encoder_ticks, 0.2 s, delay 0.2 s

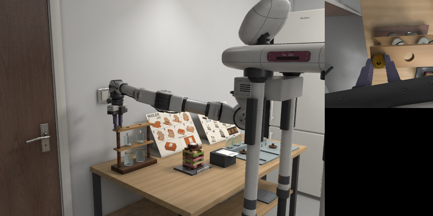R joints -37 100 91 42 83 96 165, 904 187 1045, 1 -1 -100, 16 -99 1, 25. Torso joints 682. Base. Camera -401 1156 1419, 69 -70 -17, -71 -70 -1
1625,3181,3079,2528,2990,3143,3927,25,682,0,0,2048

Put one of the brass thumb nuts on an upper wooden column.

1626,3181,3079,2526,2990,3144,3928,40,682,0,0,2048
